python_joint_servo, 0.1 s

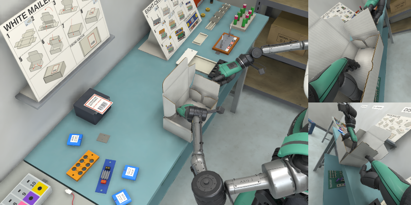R joints 38 77 -48 113 112 -28 -46, 481 -207 889, 22 29 -93, 56 74 37, 0, tips 26 83 87, 25 144 97, 5 40 64, -10 38 59, -21 38 54. L joints 79 42 -85 104 64 -50 19, 507 31 867, 0 -1 -100, -67 74 -1, 84, tips 14 2 125, 21 -97 126, 4 -98 125, -12 -98 121, -27 -98 106. Torso joints 245. Base. Camera 143 902 2062, 35 -56 -75, -85 -52 -1
right.servo_j([0.669, 1.344, -0.844, 1.971, 1.947, -0.488, -0.795])
right.gripper.move(0.000)
right.move_thumb(0.026, 0.083, 0.087)
right.move_index(0.025, 0.144, 0.097)
right.move_middle(0.005, 0.040, 0.064)
right.move_ring(-0.010, 0.038, 0.059)
right.move_little(-0.021, 0.038, 0.054)
left.servo_j([1.372, 0.737, -1.489, 1.821, 1.112, -0.869, 0.328])
left.gripper.move(0.084)
left.move_thumb(0.014, 0.002, 0.125)
left.move_index(0.021, -0.097, 0.126)
left.move_middle(0.004, -0.098, 0.125)
left.move_ring(-0.012, -0.098, 0.121)
left.move_little(-0.027, -0.098, 0.106)
torso.move(0.245)
base.move(0.000, 0.000, 0.000)

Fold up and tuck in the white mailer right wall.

right.servo_j([0.655, 1.296, -0.824, 1.942, 1.992, -0.464, -0.854])
right.move_index(0.018, 0.152, 0.085)
right.move_ring(-0.010, 0.037, 0.059)
left.servo_j([1.359, 0.738, -1.498, 1.812, 1.109, -0.858, 0.323])
left.gripper.move(0.085)
left.move_thumb(0.015, 0.002, 0.125)
left.move_middle(0.004, -0.099, 0.126)
